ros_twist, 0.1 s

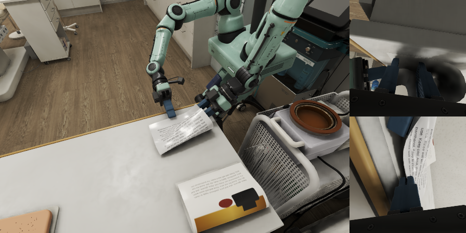R 426 305 796, -1 95 -32, 3 32 95, 2. L 334 342 800, 78 -5 -63, 7 100 0, 33. Camera 553 759 1308, -20 -64 -74, -95 33 -3

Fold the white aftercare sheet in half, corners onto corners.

right_twist: {linear: {x: -0.003, y: 0.003, z: 0.005}, angular: {x: 0.00, y: 0.00, z: 0.00}}
right_gripper: {position: 0.000}
left_twist: {linear: {x: 0.004, y: -0.009, z: 0.000}, angular: {x: 0.00, y: 0.01, z: -0.24}}
left_gripper: {position: 0.034}
